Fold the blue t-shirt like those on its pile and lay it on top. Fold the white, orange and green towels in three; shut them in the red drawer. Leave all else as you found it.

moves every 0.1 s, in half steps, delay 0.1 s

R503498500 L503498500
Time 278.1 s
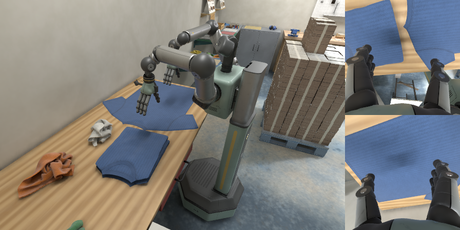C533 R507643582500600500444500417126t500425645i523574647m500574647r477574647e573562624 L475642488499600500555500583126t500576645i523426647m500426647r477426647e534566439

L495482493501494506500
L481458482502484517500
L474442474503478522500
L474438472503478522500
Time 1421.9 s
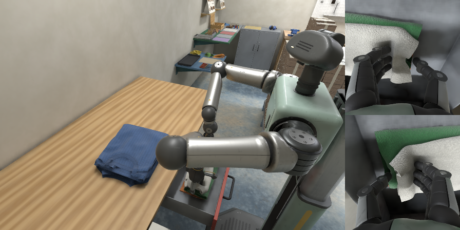C533 R555713457498600496462496408048t500467645i523534647m500532647r477533647e572599519 L536713411502600504462504408046t500533645i523467647m500469647r477467647e506600354

R505468504496500502500t500503499m500497499 L503470500504500498500t500497500i500502500m500502500e500478487
R503468500492500504500t500500501i500499500m500499500r500499500 L503468502507500498500t500501500i500500501m500500501r500501500
R501470496491500505500t500502500i500497500m500497500r500497500 L505468504510500497500t500498500i500503500m500503500r500503500
R497474490489500504500t500504500i500496500m500495500r500495500 L505472507511500496500t500496500i500505500m500505500r500506500
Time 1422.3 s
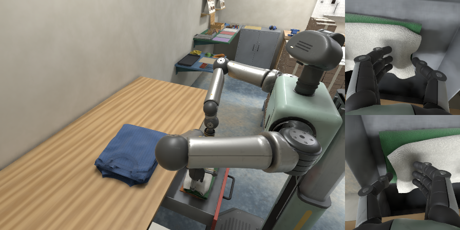C533 R555707458497600492462491408043t500469645i523531646m500530647r477530647e577595524 L536707411503600508462509408042t500530645i523468647m500470647r477470647e506596350

R494478482486500504500t500505500i500495500m500495500r500495500 L504478511513500493500i500506500
R492486478488500506500t500505500i500496500m500495500r500495500 L508486516512500494500t500496500i500505500m500505500r500505500
R493498474492500504500t500505500i500496500m500496500r500495500 L511496519508500496500t500496500i500505500m500504500r500504500
R491504473t500504500i500496500m500496500r500496500e484508485 L513504523504500498500t500496500i500505500m500504500r500504500
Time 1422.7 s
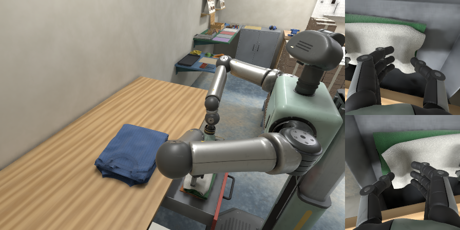C533 R554702455493598483462482409034t500473645i523527646m500525647r477525647e581594528 L537703414507598517462518409034t500527645i523474647m500475647r477475647e507595343

R490508474496500502500i500496500r500497500e484504485 L511508524504500498500i500502499m500502499r500502499
R492512481t500503500i500499500e489510488 L509512517t500501500i500501500m500501500r500501500
R499516492t500500501 L505516507t500501500e497512510
R503518500t500499500i500499500 L503518500t500496499i500503500m500502500r500503500e498510506
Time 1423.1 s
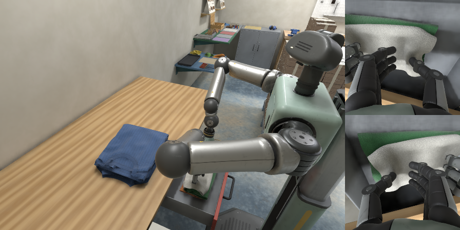C533 R551704449492598480462478410026t500477645i523523646m500521647r477522647e578596525 L539704419508598520462522410028t500524645i523477646m500478646r477478646e506598346

R503518502t500499500i500498500 L501518498t500490498i500506499m500505499r500505499e499512502
R506522502t500501500 L502520497t500501500i500501500m500500501r500501500e498516499
R502518504 L500518497t500501501m500499500r500499500e500512500
R502518507 L498518493t500504502
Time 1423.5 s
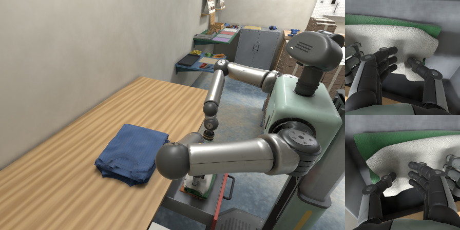C533 R552709450492598480463478410026t500477645i523521646m500521647r477521647e577599524 L539709418508598520462522410021t500519643i523481646m500481646r477481646e506600346

R505516509 L497518490t500503502i500499500
R508514512t500499500 L496514489
R509510515 L494510485
R509508517t500497501 L494506482t500503501
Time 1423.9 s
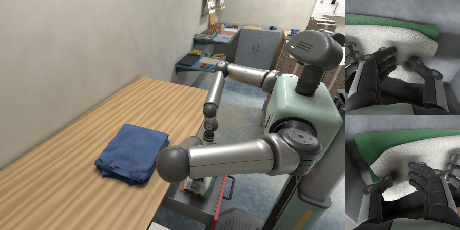C533 R552712452492598480463478410024t500480644i523521646m500521647r477521647e578601526 L538712417508598520463521410025t500522645i523479647m500479646r477480646e506602345

R509506520t500495501 L493506479
R511504522t500493502 L493504479t500505501
R511504522 L493504479500500500500i500502500
R513504523t500490503 L493504477m500501500
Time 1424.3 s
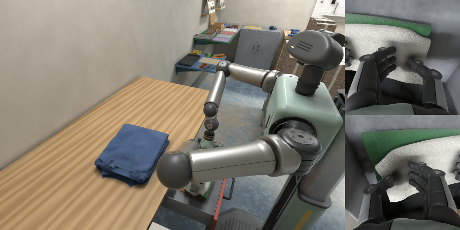C533 R554713455491598480463478410021t500483643i523521646m500521647r477522647e581601528 L536713413508598520463522410025t500521645i523478647m500478646r477479647e507602340

R513502523t500489503r500498499 L493502477t500506501
R509502517t500489503i500499500 L495502483i500504499m500502500
Rt500489503r500497499 Lt500504501i500505499
Li500504499m500502500
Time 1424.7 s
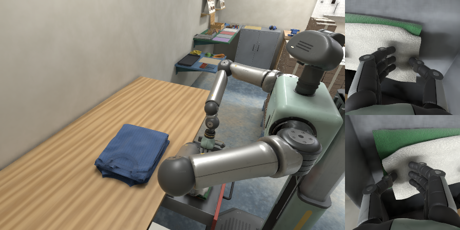C533 R555713459491598480463478410025t500478644i523522646m500521647r477523647e585601531 L535713410509597521463522410029t500524645i523476647m500477647r477478647e508602336

Rr500496499 Lt500495499i500504499m500503499r500503499
Lt500490497i500506498m500505498r500506498
Ri500498500 Lt500486496i500507498m500507498r500508498
Rr500496499
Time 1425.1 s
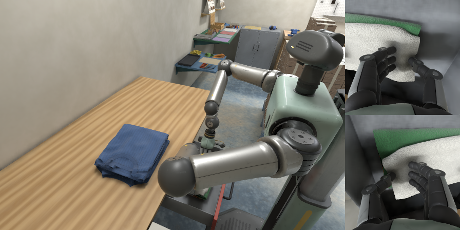C533 R555713459491598480463478410028t500476645i523522647m500521647r477522647e585601531 L535713409509597521463522410024t500520644i523479646m500479646r477478646e508602336

Rt500495501 Lt500495498r500506499
Rr500495499 Lt500499500
Rt500496501 Lt500502501i500503500m500502500r500503500
Lt500503502i500502500m500501501
Rt500497501 Lr500502500
Rr500497500 Lt500502501
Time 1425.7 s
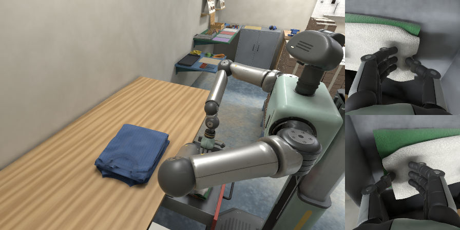C533 R555713459491598480463478410028t500475645i523521647m500521647r477520646e585601531 L535713409509597521463522410017t500516643i523481646m500481646r477480647e508602335

Ri500498500 Li500502500
Rt500497501r500498500 L502500497t500502501
R505494504t500498501 L502492497
R505484504 L501482498
R503476502r500499499 L501474498
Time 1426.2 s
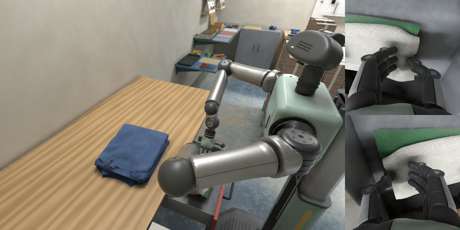C533 R555712459491598480463478410027t500476645i523521647m500521647r477520647e585601532 L535712409509597521463522410019t500518644i523481647m500481647r477480647e508602335

R504472501t500498500 L501470498
R503470500t500499500i500500499r500501500 L501470498e500476500
R501470498t500502499 L501470498r500501500e500476500
R500458497504500498500t500503499i500501500 L503460502495500503500e497468520
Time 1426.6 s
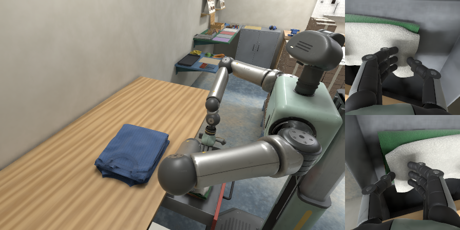C533 R556707459491598480462478410029t500474646i523520647m500521647r477519646e586597532 L535707409508598520463522410019t500518645i523482646m500482647r477482646e508598334

R498444496512500494500i500500501m500499500 L503444505487500507500t500501500
R499436494519500492500t500503499i500500501r500499500 L505436507481500508500t500503500i500498500m500498500r500498500
R499432494519500492500t500501500r500500501e462434452 L504434508481500508500t500501500i500499500m500499500r500499500
R501434496518500494500t500501500i500499500r500499500e471436453 L503434505482500506500t500501500
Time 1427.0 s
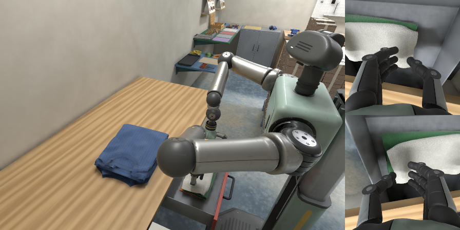C533 R555695459495599488462487408026t500477645i523520647m500520647r477520646e582588528 L535695410505599512462513408020t500519645i523482646m500482647r477482646e507588342

R500434497518500494500t500505498i500496498m500497499r500498499e478442460 L503434502482500506500t500499500m500501500
R498432499512500494500t500502500i500497500m500498500r500497500e492448471 L503434502488500506500t500498500
R499434502t500501500i500499500m500499500r500499500e512452492 L500434503t500495498i500502499m500503499r500502499
R499434507t500503500i500498500m500499500r500498500 L496434502t500498500i500502500m500502500r500502500
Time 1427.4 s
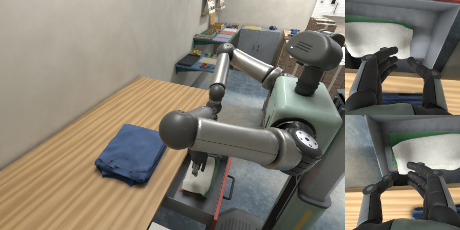C533 R555681458500600500462499408021t500480644i523518646m500519646r477518646e577574520 L535681411500600501462501408020t500520645i523481646m500482647r477481646e509576351

R498436509t500501500i500498500m500499500 L495436503t500499500i500501500m500501500r500501500
R498456506t500501500i500499500r500499500 L498456503t500496499i500502500m500502500r500502500
R500482503t500504499i500497499m500498499r500497499 Lt500499500i500501500m500501500r500501500
Rt500501500i500499500m500499500r500499500 L500498500t500499500
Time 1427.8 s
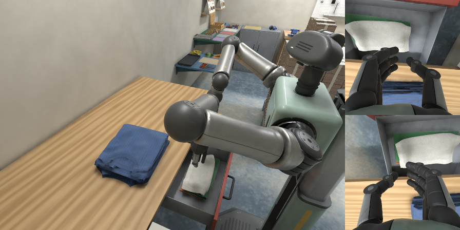C533 R554668460500600500462500408019t500481644i523516647m500518646r477517646e583566521 L534668411500600501462501408016t500517644i523483646m500484646r477483646e512568347

Rt500501500 Lt500495498i500503499m500503499r500503499
Rt500505498i500497499m500497499r500498499 Lt500501500i500501500m500501500r500501500
Rt500500501i500500501m500499500r500499500 Lt500498500m500501500
R504508498t500500501i500501500m500501500r500500501 L507506498t500498500i500501500m500501500r500501500
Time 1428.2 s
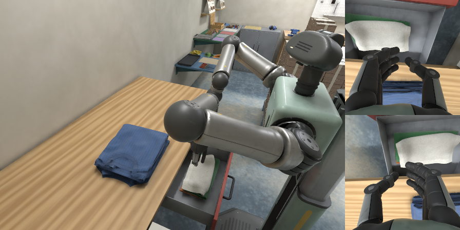C533 R554668460500600500462500408017t500482644i523515646m500517646r477516646e583566521 L534668411500600500462500408011t500514644i523485646m500485646r477485646e512568347

R511532496496500502500t500498502i500503501m500501501r500502501 L513530493504500498500t500499500i500501500m500501500r500501500e494518495
R515554494492500504500t500498501m500501501 L520552488508500496500t500503500i500499500m500498500r500499500
R516560492489500504500r500502500 L523558487511500496500t500505502i500498501m500497501r500498501
R519560492488500506500t500498500i500502500m500501500r500502500 L523560487511500496500t500506502i500497501m500496501r500497501
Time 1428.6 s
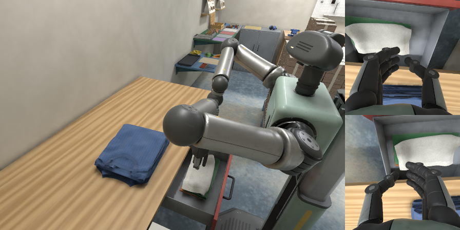C533 R556674459499600497462497408017t500482645i523516647m500517646r477516647e582571523 L536674410501600503462503408010t500514644i523485646m500486646r477485646e510571346

R519558492489500507500e505548522 L523560487511500496500t500504501
R521556493491500505500m500501500e507546521 L523558490511500496500t500503500i500498500m500498500r500498500
R519556492489500504500t500499500i500501500m500501500r500501500e511550524 L522560489511500496500
R518556494489500504500t500499500i500501500m500501500r500501500 L520560491512500494500i500498500m500499500r500498500
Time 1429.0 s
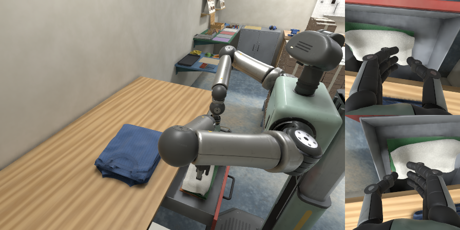C533 R559688457495599489462488408019t500481645i523518647m500518647r477518647e583582528 L541688408505599511462512408019t500519645i523483647m500482647r477483647e508584341

R517554495489500504500r500501500 L519560492512500494500t500501500m500499500
R517548495489500504500m500501500 L516556492511500496500e502552471
R514534496 L512538494e502532484
R512524497 L509522495e499518494
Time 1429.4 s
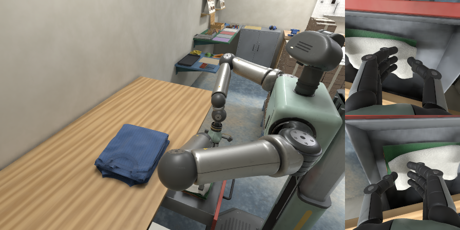C533 R563700456492598481462479410021t500480645i523519647m500519647r477519647e587593533 L544701406508598519462521410021t500520645i523481647m500481647r477481647e508596334

R510522497 L508518496e497514500
R510520497 L508518496e498512503
R510520497 L507518498
R511520499 L507516498
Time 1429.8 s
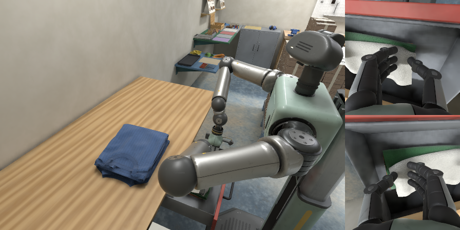C533 R564705456492598480462478410021t500480645i523519647m500519647r477519647e586598533 L546706405508598520463522410021t500520645i523481647m500481647r477481647e508600334

R511520499 L505516497e503524493
R511520496 L505516497e503528487
R511520496 L505516497e503524493
R510518497t500499500 L505514497e502520491
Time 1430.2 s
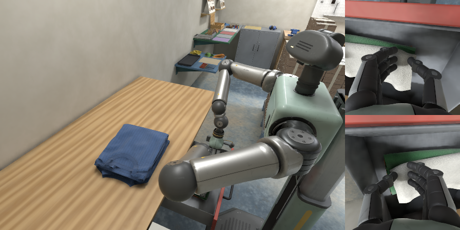C533 R566709455492598480462479410021t500480645i523519647m500519647r477519647e586602533 L547710404508598520462521410021t500520645i523481647m500481647r477481647e509604333

R506510499 L503506500
hold
Lt500501500
Rt500498500
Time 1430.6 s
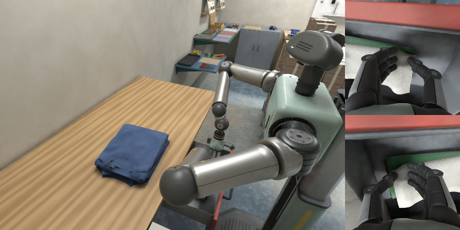C533 R567712455492598480462479410022t500480645i523519647m500519647r477519647e586604532 L547712404508598520463522410021t500520645i523481647m500481647r477481647e509607332

Rr500501500
hold
Lr500501500
R501492498m500499500 L501492498
R500480500 L500482500i500501500
R500472500t500500501r500499500 L500474500
R500472500t500499500i500499500 L500472500m500501500
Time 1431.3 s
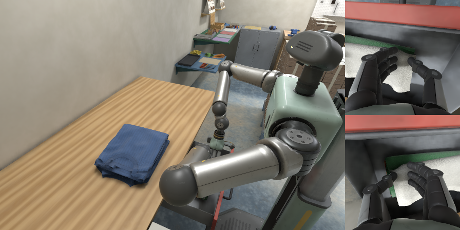C533 R567710455492598480462478410022t500479645i523519647m500519647r477519647e586602533 L547710404508598520462522410022t500521645i523481647m500481647r477481647e509606332

R500470500t500502500i500498500m500499500 L499470502t500499500
R499470502t500506498i500496499m500497499r500497499 L499470502t500500501r500501500
R489464504504500498500t500511496i500494498m500494498r500495498 L492464507496500502500t500499500i500501500
R478452505511500496500t500500501i500499500m500500501r500500501e473448476 L482454513488500506500t500495498i500503499m500503499r500503499
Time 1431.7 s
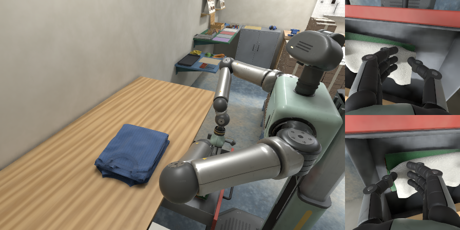C533 R567704455492598480462479410020t500480645i523517647m500518646r477518646e587598533 L546704404508598520463522410021t500520645i523482647m500482647r477482647e509602331

R470444509517500495500t500499501m500501501r500501501e463434463 L471444520484500508500t500498500i500501500m500501500r500501500
R471442510518500494500t500496502e467436461 L469442519484500508500t500495498i500502499m500503499r500502499
R473442509516500492500t500499501r500499500e473442460 L473444517484500508500t500500501i500501500m500501500r500501500
R474442507516500492500m500499500 L475442516482500506500t500498500
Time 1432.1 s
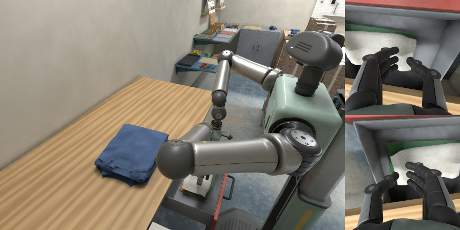C533 R561693457496599490462489408016t500483645i523515647m500516647r477517647e581585527 L541693408504599510462511408017t500518644i523483646m500484646r477483646e507591342

R473440509514500496500t500501500 L476440514485500506500t500496498i500503499m500502499r500503499
R477440510508500496500 L477440513492500504500t500499500i500500501m500500501r500500501e509450517
R480438509i500499500m500499500r500499500 L478438511t500496499i500502500m500502500r500502500e513448500
R480436509 L480438509t500502502i500500501m500500501r500500501e518438494
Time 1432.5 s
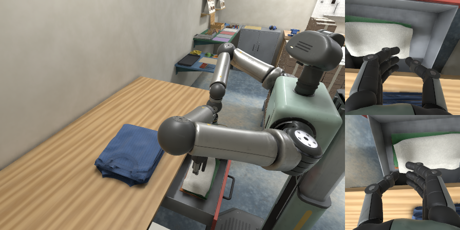C533 R555680459500600499462499408016t500482645i523516647m500516647r477516647e579574521 L535680411500600500462500408012t500515643i523485646m500485646r477485646e508579350

R487454507r500499500 L486454504t500498500i500502500m500502500r500502500e518448497
R496480505 L496480502t500502501i500499500m500499500r500499500
hold
L500500500i500499500m500499500r500499500
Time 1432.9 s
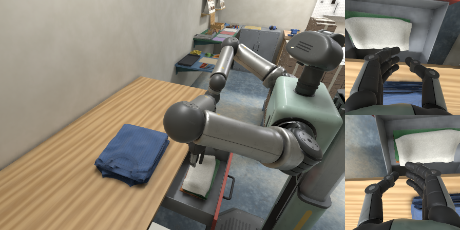C533 R552670461500600500462500408015t500483645i523515647m500515647r477515647e582568521 L532670412500600500462500408011t500515644i523486647m500486647r477486647e511569348

hold
hold
hold
B496496500
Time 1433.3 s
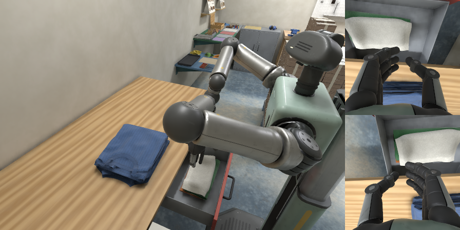C533 R552670461500600500462500408015t500483645i523515647m500515647r477515647e582568521 L532670412500600500462500408013t500516645i523485647m500485646r477485647e511569348

R501500498 B488489501
B480481501
B474474501
B468468501
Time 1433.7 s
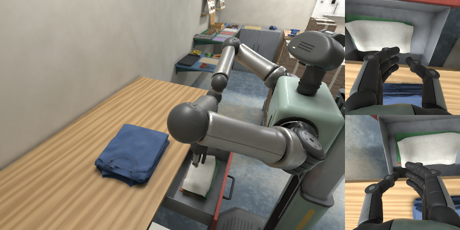C533 R557671462501600500462500407015t500483645i523515647m500515647r477515647e588568523 L537671414501600500462501407014t500516645i523485647m500485646r477485647e517569350

B462463501
B458459502
B456456502
B453454502
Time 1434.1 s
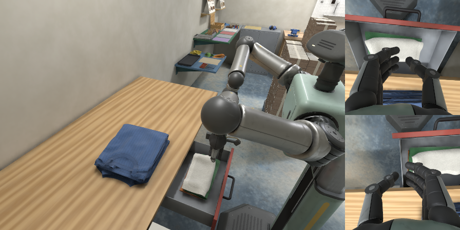C533 R579670471500600500462500407015t500483645i523515647m500515647r477515647e608568531 L559670422500600500462500407014t500516645i523485647m500485646r477485647e538569358

B452454502
B453454502
B456456501
B459460501
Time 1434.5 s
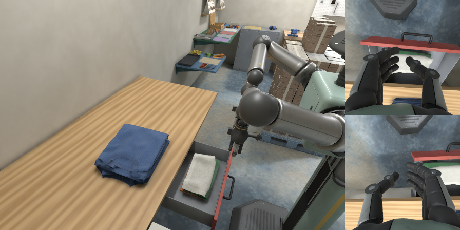C533 R606670481500600500463500407015t500483645i523515647m500515647r477515647e635568541 L586670432500600500463500407014t500516645i523485647m500485646r477485647e566569368

B463464502
L498500496500500500500 B468469502
B475475501
B481482500
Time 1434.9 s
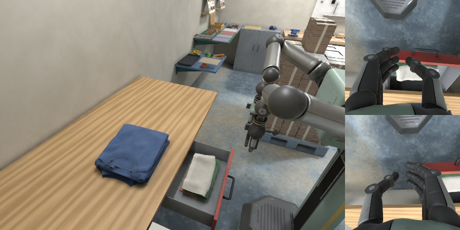C533 R627670489500600499463500407015t500483645i523515647m500515647r477515647e656568550 L608670440500600500463500407014t500516645i523485647m500485646r477485647e588569376

B489489500
hold
hold
hold
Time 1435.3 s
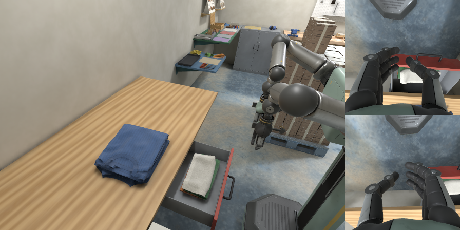C533 R635670492500600499463499407015t500483645i523515647m500515647r477515647e663568553 L615670443500600500463500407014t500516645i523485647m500485646r477485647e595569379

hold
L507496501
hold
hold
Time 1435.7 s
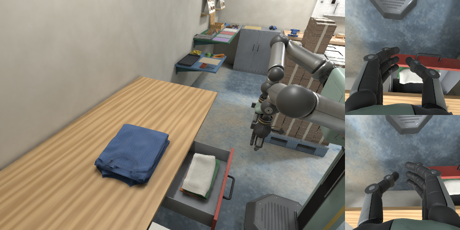C533 R633671491500600500463500407015t500483645i523515647m500515647r477515647e663568552 L614670442500600500463500407014t500516645i523485647m500485646r477485647e595569378

hold
hold
hold
L496520502506500512500
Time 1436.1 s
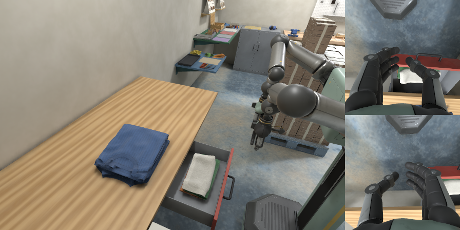C533 R634670492500600500463500407015t500483645i523515647m500515647r477515647e663568552 L615670443500600500463500407014t500516645i523485647m500485646r477485647e595569379

L489542507510500526500
L488554508512502530500
L490556510512502530500
L491560508513502528500
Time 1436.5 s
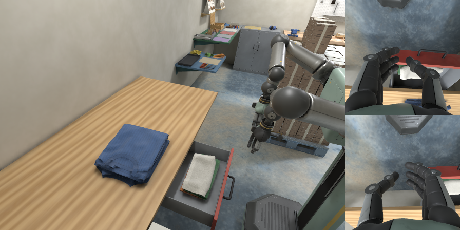C533 R634670491500600500463500407015t500483645i523515647m500515647r477515647e663568552 L612678444485599506463500407014t500516645i523485647m500485646r477485647e593573383

L491564505513500528500e488550550
L492566504512500527500e490556554
L493568505511500524500e493566553
L492570507510500523500
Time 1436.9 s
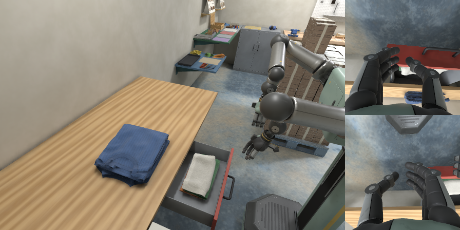C533 R634670492500600500463500407015t500483645i523515647m500515647r477515647e663568552 L609692445465593514462500407014t500516645i523485647m500485646r477485647e591584394

L491568505508500522500
L491568505506500518500
L489566507507500513500e501588486
L478558511507500513500e499590450
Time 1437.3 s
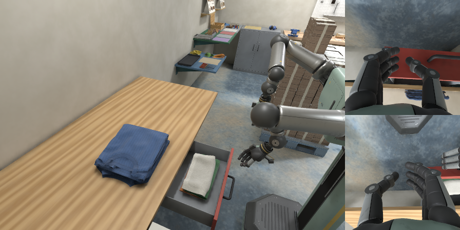C533 R634670492500600500463500407015t500483645i523515647m500515647r477515647e663568552 L606708447451585520462500407014t500516645i523485647m500485646r477485647e591600404

L467546512506500512500e502566443
L475522508504500508500e500528464
L493504502e500506484
hold
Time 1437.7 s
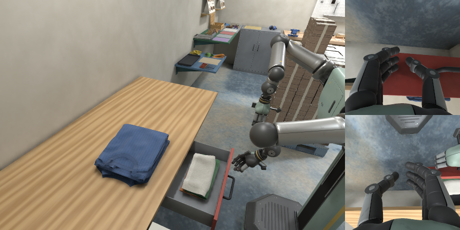C533 R634670491500600500463500407015t500483645i523515647m500515647r477515647e663568552 L600718449444580522463500407014t500516645i523485647m500485647r477485647e591615395

hold
hold
hold
L496498502e499498492
